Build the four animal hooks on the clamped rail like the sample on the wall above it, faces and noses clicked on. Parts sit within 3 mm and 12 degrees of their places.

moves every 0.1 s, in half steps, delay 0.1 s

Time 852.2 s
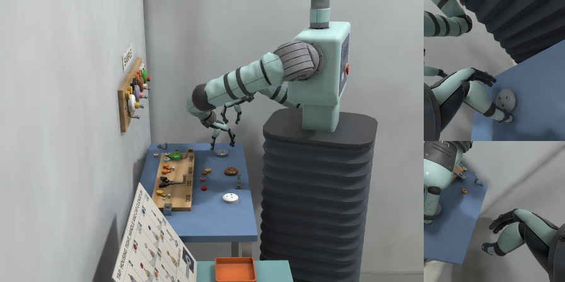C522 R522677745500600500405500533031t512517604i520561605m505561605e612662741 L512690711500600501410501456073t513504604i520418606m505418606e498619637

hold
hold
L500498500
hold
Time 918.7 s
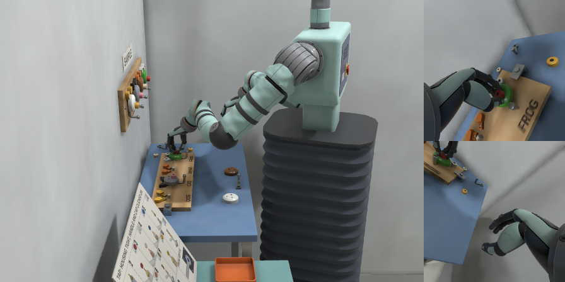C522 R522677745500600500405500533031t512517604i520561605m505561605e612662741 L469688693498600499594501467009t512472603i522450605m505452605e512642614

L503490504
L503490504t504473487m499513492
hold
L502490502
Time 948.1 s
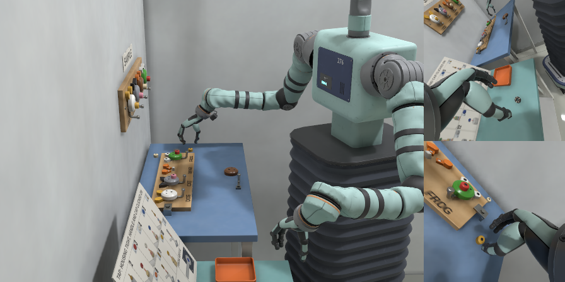C522 R480690723500600500400500499034t512517604i520563605m505563605e576648729 L551677510500600500567500426061t513498605i520424606m506424606e628645521

R500498500
hold
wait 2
R504514497t500505500i500494500m500494500
R505530497t500511500i500489500m500489500
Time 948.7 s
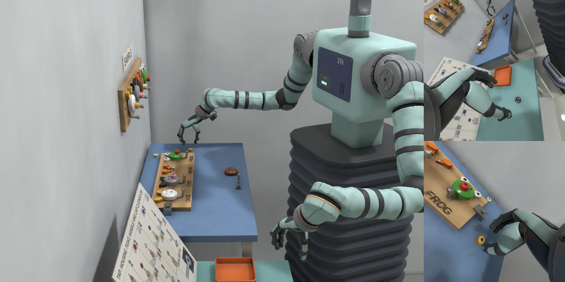C522 R479690723500600500400500499034t512517604i520563605m505563605e575648728 L551677510500600500567500426061t513498605i520424606m506424606e628645521

R504528499t500511500i500488500m500488500
R502520500t501502499i500498499m500499499
R502510500t501507498i499496498m500497498
R502502500t501500500i500498500m500498500
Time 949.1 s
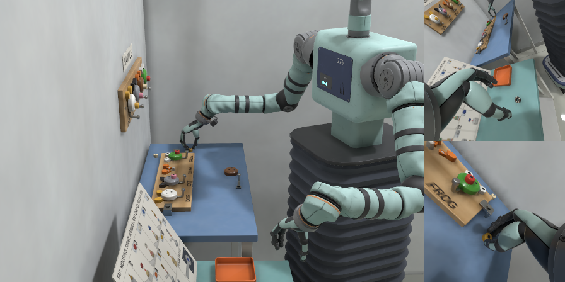C522 R480697722500600500400500499014t512526604i520552605m505552605e576649727 L551677510500600500567500426061t513498605i520424606m506424606e628645521

Rt501506499i500495499m500495499
R500500502500502500500t501507499i500494499m500495499
Rt501508498
Rt501510498i499495499m499496499
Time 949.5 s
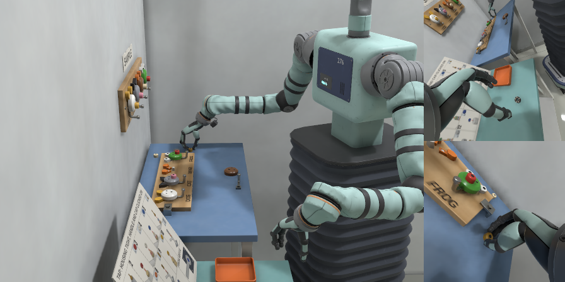C522 R480697722500600500400500499013t513526604i520551605m506551605e576649726 L551677510500600500567500426061t513498605i520424606m506424606e628645521

Rt499501501
hold
Rm500496498
Rt501505500
Rt502508498
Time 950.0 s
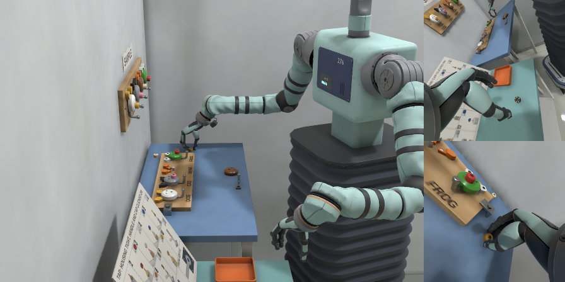C522 R480697722500600500400500499014t511523606i520549605m505549604e576649726 L551677510500600500567500426061t513498605i520424606m506424606e628645521

Rt502511497m500499500
hold
hold
hold
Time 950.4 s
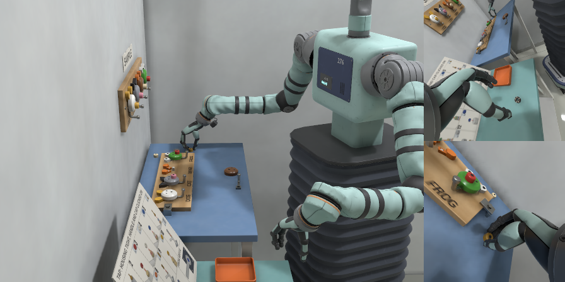C522 R480697722500600500400500499013t512525605i520550605m505550605e576649726 L551677510500600500567500426061t513498605i520424606m506424606e628645521

hold
R502480500
R501458496
R500432478500498500500
R497418454500494500500e487498498
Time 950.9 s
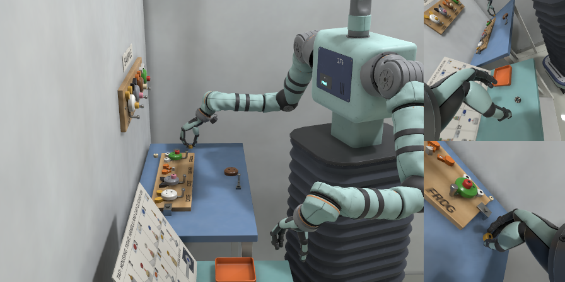C522 R480691721500600500400500499012t512526605i520551605m505550605e576649727 L551677510500600500567500426061t513498605i520424606m506424606e628645521

R494440418500492500500e476510480
R489468386500490500500e468518462
R486486372500488500500
R486494372500488500500
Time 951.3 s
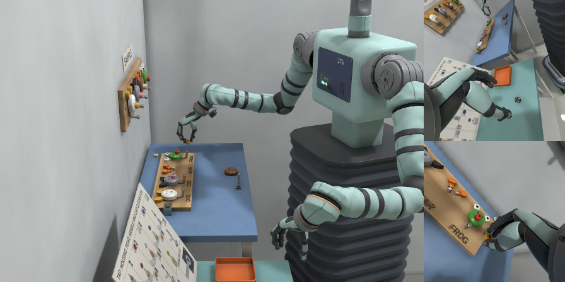C522 R478681701500600501400500493012t512526605i520551605m505550605e571650723 L551677510500600500567500426061t513498605i520424606m506424606e628645521

R488498372498488500500
R488496372498488500500
R488496372500488500500
R489496374500488500500
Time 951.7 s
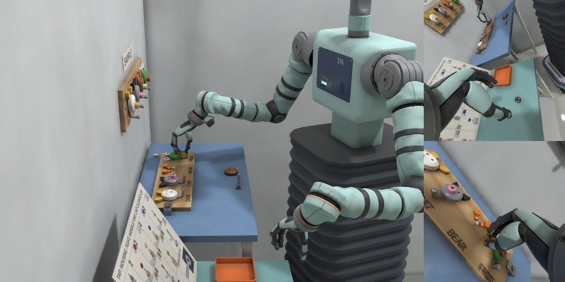C522 R475681673500600501401500484012t512526605i520551605m505550605e563655710 L551677510500600500567500426061t513498605i520424606m506424606e628645521

R489498374498486500500
R489498374498486500500
R489496376500488500500
R489496376498488500500
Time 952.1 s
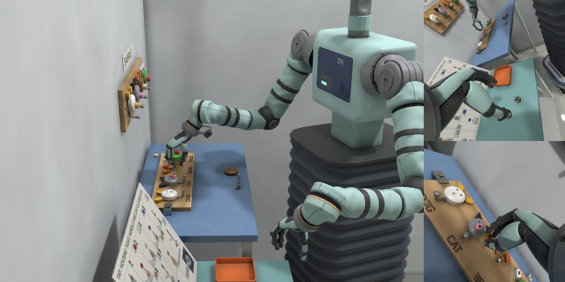C522 R472681641500600501404501473012t512526605i520551605m505550605e552655689 L551677509500600500567500426061t513498605i520424606m506424606e628645521

R490500378498488500500e451476440
R490502388498490502500e449468451
R492506420498492500500e461472467
R497510454498494500500e471478486
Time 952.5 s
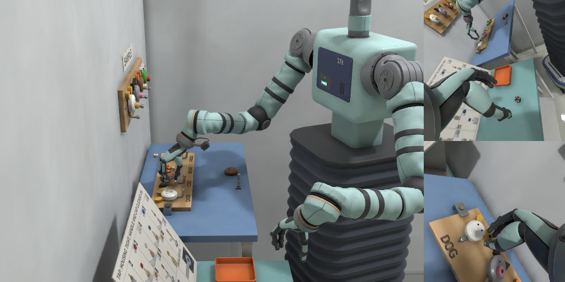C522 R469682617500600501406501466012t512526605i520551605m505550605e542649677 L551677509500600500567500426061t513498605i520424606m506424606e629645521

R498506482e484490499
hold
hold
hold
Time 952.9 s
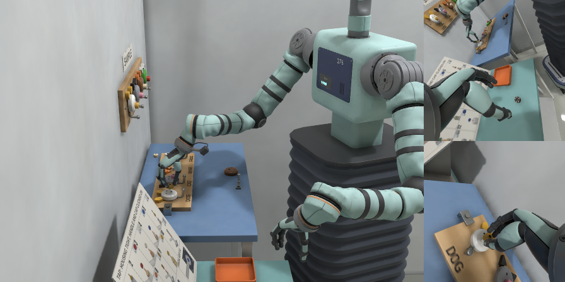C522 R469683614500600501406500465012t512526605i520551605m505550605e540648677 L551677509500600500567500426061t513498605i520424606m506424606e629645521

hold
hold
R501498504
R501498506
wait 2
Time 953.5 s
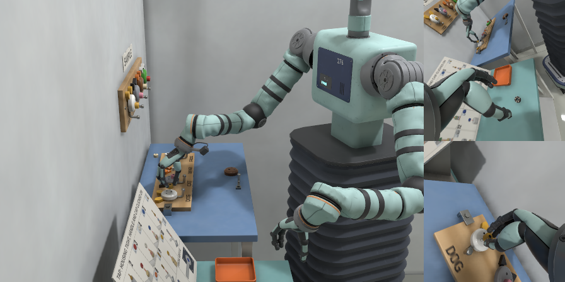C522 R469684614500600500406500465012t512526605i520551605m505550605e540648678 L551677509500600500567500426061t513498605i520424606m506424606e629645521

hold
R504502501500500502500
R506506501499500504500
R505508503
R503508504
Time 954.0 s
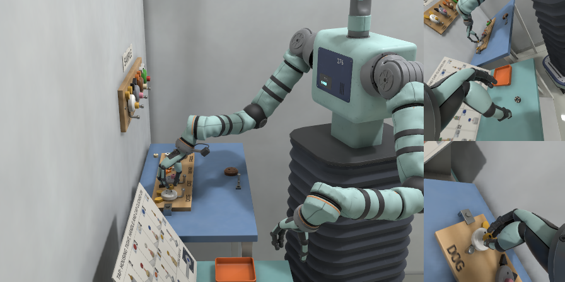C522 R470684614498600500406499465012t512526605i520551605m505550605e541648678 L551677509500600500567500426061t513498605i520424606m506424606e629645521

R501508504
R500508502
R500504502
R501502504t500501499
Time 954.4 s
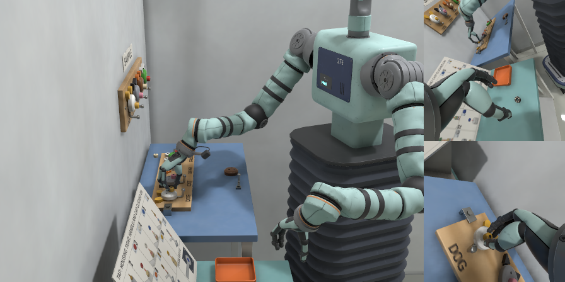C522 R470687614498600500406498465012t512526605i520551605m505550605e542649678 L551677509500600500567500426061t513498605i520424606m506424606e629645521

hold
Rt500503499
Rt501505499m500499500
Rt501508499
